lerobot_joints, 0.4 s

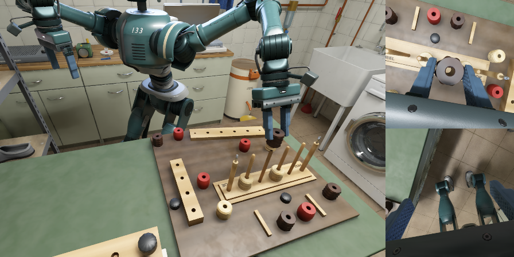R joints 115 10 -89 85 -66 97 -103, 416 21 268, 0 0 -100, 0 -100 0, 110. L joints 39 134 -58 102 -74 53 35, 237 687 221, 26 37 -89, 82 -58 0, 39. Torso joints 377. Base. Camera 706 734 544, -66 -44 -61, -58 81 4
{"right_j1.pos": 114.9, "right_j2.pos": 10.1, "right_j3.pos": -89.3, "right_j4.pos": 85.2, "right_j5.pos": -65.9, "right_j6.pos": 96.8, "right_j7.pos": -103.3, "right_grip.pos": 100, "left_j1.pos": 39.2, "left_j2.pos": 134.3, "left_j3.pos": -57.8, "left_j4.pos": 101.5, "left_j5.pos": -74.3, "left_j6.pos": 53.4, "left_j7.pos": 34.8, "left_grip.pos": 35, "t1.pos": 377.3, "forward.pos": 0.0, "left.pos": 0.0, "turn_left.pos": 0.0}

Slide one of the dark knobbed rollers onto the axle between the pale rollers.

{"right_j1.pos": 114.9, "right_j2.pos": 10.1, "right_j3.pos": -89.3, "right_j4.pos": 85.2, "right_j5.pos": -65.9, "right_j6.pos": 96.8, "right_j7.pos": -103.3, "right_grip.pos": 100, "left_j1.pos": 38.9, "left_j2.pos": 133.0, "left_j3.pos": -57.7, "left_j4.pos": 100.9, "left_j5.pos": -74.8, "left_j6.pos": 52.8, "left_j7.pos": 34.1, "left_grip.pos": 26, "t1.pos": 377.4, "forward.pos": 0.0, "left.pos": 0.0, "turn_left.pos": 0.0}
